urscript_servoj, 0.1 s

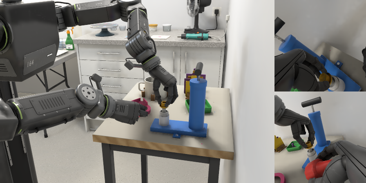R joints 56 59 -85 125 -164 29 -60, 462 -57 932, 3 81 -58, 100 -4 0, 33, tips 12 13 104, 20 58 105, 6 58 106, -8 36 47, -18 35 43. L joints 99 23 -112 102 56 -56 78, 546 5 945, 0 0 -100, -96 28 0, 12, tips 13 -24 104, 21 -49 105, 5 -49 105, -9 -36 47, -19 -35 43. Torso joints 727. Base. Camera 656 -796 1292, -23 91 -36, 97 23 -3
servoj([0.9825, 1.0226, -1.4798, 2.1802, -2.8661, 0.4995, -1.0422]) # right
rq_move(152) # right
set_thumb([0.012, 0.013, 0.104]) # right
set_index([0.020, 0.058, 0.105]) # right
set_middle([0.006, 0.058, 0.106]) # right
set_ring([-0.008, 0.036, 0.047]) # right
set_little([-0.018, 0.035, 0.043]) # right
servoj([1.7259, 0.4000, -1.9621, 1.7765, 0.9729, -0.9808, 1.3670]) # left
rq_move(216) # left
set_thumb([0.013, -0.024, 0.104]) # left
set_index([0.021, -0.049, 0.105]) # left
set_middle([0.005, -0.049, 0.105]) # left
set_ring([-0.009, -0.036, 0.047]) # left
set_little([-0.019, -0.035, 0.043]) # left
set_torso([0.727])
set_base([0.000, 0.000, 0.0000])

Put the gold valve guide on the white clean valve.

servoj([0.9817, 1.0228, -1.4793, 2.1802, -2.8674, 0.4993, -1.0417]) # right
rq_move(200) # right
set_thumb([0.015, 0.036, 0.099]) # right
set_index([0.018, 0.044, 0.101]) # right
set_middle([0.006, 0.049, 0.103]) # right
set_ring([-0.008, 0.035, 0.048]) # right
servoj([1.7114, 0.3980, -1.9662, 1.7719, 0.9550, -0.9758, 1.3754]) # left
rq_move(255) # left
set_thumb([0.014, -0.033, 0.102]) # left
set_index([0.019, -0.045, 0.104]) # left
set_middle([0.005, -0.045, 0.103]) # left
set_little([-0.018, -0.035, 0.044]) # left
